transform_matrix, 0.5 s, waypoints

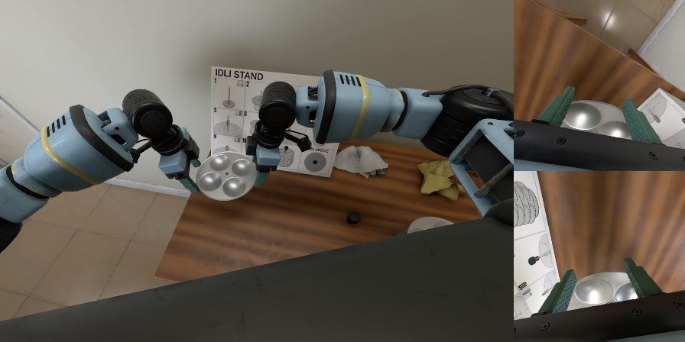R 477 -80 122, 3 18 -98, -99 11 -1, 72. L 494 88 122, -1 -17 -98, 100 -10 1, 72. Base. Camera 156 -14 563, 58 -12 -80, -20 -98 0
right matrix: -0.110 -0.994 0.030 0.477 -0.976 0.113 0.184 -0.080 -0.186 -0.009 -0.983 0.122; gripper: 0.072
left matrix: 0.096 0.995 -0.011 0.494 0.980 -0.097 -0.174 0.088 -0.174 0.006 -0.985 0.122; gripper: 0.072
base: 0.000 0.000 0.000

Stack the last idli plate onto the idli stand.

right matrix: -0.196 -0.979 0.050 0.456 -0.956 0.202 0.212 -0.087 -0.218 -0.006 -0.976 0.181; gripper: 0.070
left matrix: 0.189 0.981 -0.036 0.485 0.960 -0.192 -0.205 0.059 -0.208 0.004 -0.978 0.179; gripper: 0.070
